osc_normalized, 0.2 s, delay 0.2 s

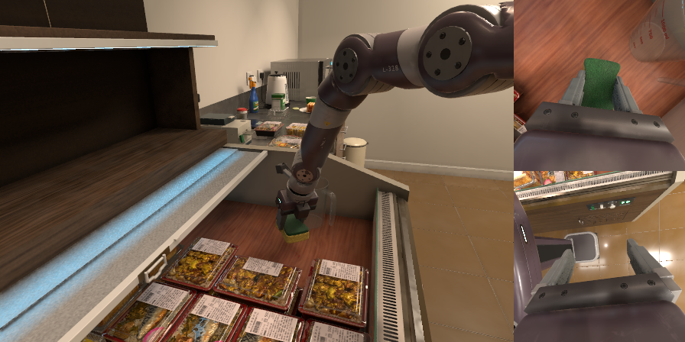R 352 10 467, -5 43 -90, 100 7 -2, 94. L 471 591 89, 34 26 -90, 61 -79 0, 49. Camera -264 406 544, 87 33 -37, 34 -94 -3

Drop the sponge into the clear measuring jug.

[0.000, 0.000, 0.000, 0.000, 0.000, 0.000, -1.00, 0.060, -0.160, 0.085, 0.000, 0.000, 0.000, -0.02]
